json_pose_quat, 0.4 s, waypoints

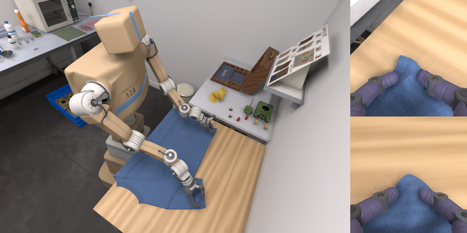R 611 -329 815, 67 -24 -70, -34 -94 0, 24, tips 0 -21 146, 0 20 146. L 586 172 815, 63 26 -73, 39 -92 0, 24, tips 0 19 146, 0 -21 146. Base. Camera 473 -662 1795, -13 65 -75, 94 31 10
{"right": {"position": [0.611, -0.329, 0.815], "rotation": [0.066, 0.909, -0.160, 0.380], "gripper": 0.024, "thumb": [0.000, -0.021, 0.146], "index": [0.000, 0.020, 0.146]}, "left": {"position": [0.586, 0.172, 0.815], "rotation": [0.072, -0.912, -0.185, -0.360], "gripper": 0.024, "thumb": [0.000, 0.019, 0.146], "index": [0.000, -0.021, 0.146]}, "base": [0.000, 0.000, 0.000]}

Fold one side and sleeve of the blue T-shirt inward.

{"right": {"position": [0.610, -0.330, 0.812], "rotation": [0.067, 0.910, -0.160, 0.377], "gripper": 0.013, "thumb": [0.000, -0.014, 0.146], "index": [0.000, 0.014, 0.146]}, "left": {"position": [0.585, 0.172, 0.812], "rotation": [0.071, -0.912, -0.185, -0.358], "gripper": 0.011, "thumb": [0.000, 0.011, 0.145], "index": [0.000, -0.015, 0.146]}}
